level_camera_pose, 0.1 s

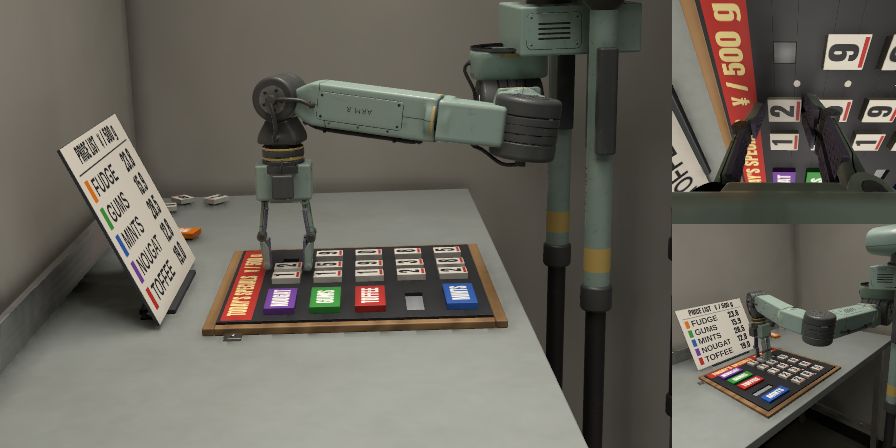R -90 447 1661, 0 100 0, 100 0 -2, 49. Base. Camera 485, -1 23 97, 100 4 0
R477612665500600500600500498049 B500500500

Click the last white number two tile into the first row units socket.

R477612665500600500600500498056
